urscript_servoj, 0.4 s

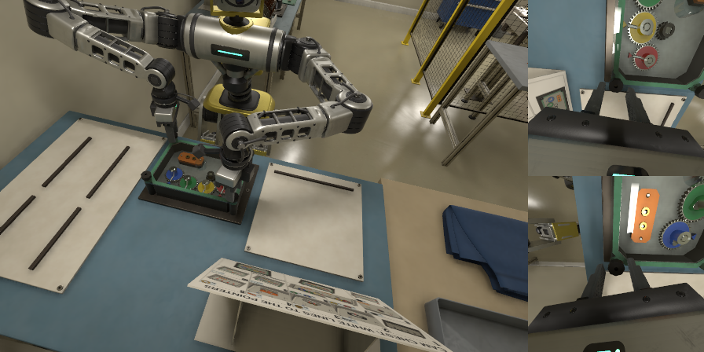R joints 114 44 -115 138 -84 73 166, 284 -142 88, 0 0 -100, 98 22 0, 40. L joints 94 29 -91 91 93 -91 141, 472 105 112, 0 0 -100, -98 19 0, 37. Torso joints 403. Base. Camera 873 196 692, -63 -3 -77, -17 98 11
servoj([1.9814, 0.7744, -2.0029, 2.4088, -1.4737, 1.2655, 2.9045]) # right
rq_move(162) # right
servoj([1.6368, 0.5117, -1.5892, 1.5943, 1.6274, -1.5808, 2.4630]) # left
rq_move(169) # left
set_torso([0.403])
set_base([0.000, 0.000, 0.0000])

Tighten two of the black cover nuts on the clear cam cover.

servoj([1.9670, 0.7756, -1.9923, 2.4079, -1.4795, 1.2731, 2.3662]) # right
servoj([1.5989, 0.5135, -1.6063, 1.5976, 1.5937, -1.5464, 2.4639]) # left
set_torso([0.404])
set_base([0.000, 0.000, -0.0002])
